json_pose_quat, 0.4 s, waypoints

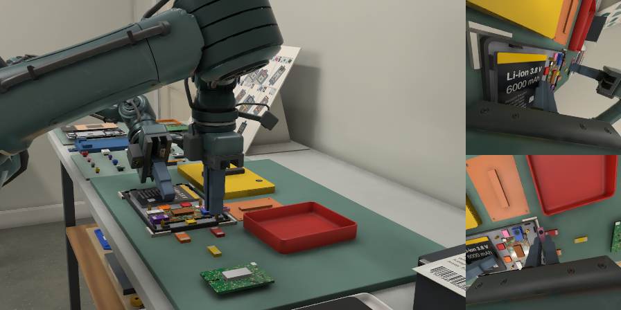R 429 -42 54, 0 0 -100, 0 -100 0, 9. L 398 93 35, 2 -84 -54, -1 -54 84, 0. Base. Camera 118 -780 341, 41 88 -25, 91 -42 2
{"right": {"position": [0.429, -0.042, 0.054], "rotation": [0.002, -1.000, 0.000, 0.002], "gripper": 0.009}, "left": {"position": [0.398, 0.093, 0.035], "rotation": [0.480, 0.877, -0.001, 0.012], "gripper": 0.000}, "base": [0.000, 0.000, 0.000]}

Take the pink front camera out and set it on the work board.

{"right": {"position": [0.428, -0.103, 0.032], "rotation": [-0.001, -1.000, 0.000, 0.005], "gripper": 0.000}, "left": {"position": [0.394, 0.094, 0.014], "rotation": [0.460, 0.888, 0.000, 0.000]}}
